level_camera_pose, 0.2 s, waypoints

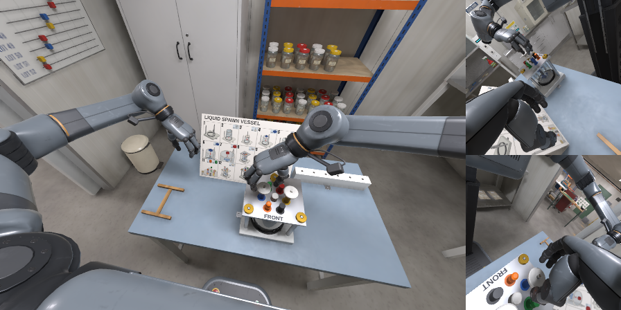R 95 409 255, -1 100 0, -100 -1 -8, 48, tips 17 14 124, 26 79 124, 6 79 125, -13 41 66. L -180 450 428, 0 100 0, -91 0 42, 48, tips 17 -15 123, 27 -79 125, 6 -79 125, -13 -40 67. Base. Head 10 48. Camera 673, 0 74 67, 100 0 0
R524602314499600500400499492048t500500500i500500500m500500500r500500500 L455613357500600500409500542048t500500500i500500500m500500500r500500500 B500500500 E500500

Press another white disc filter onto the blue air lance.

R524602314499600499400499492049r500500501 Lm500499500
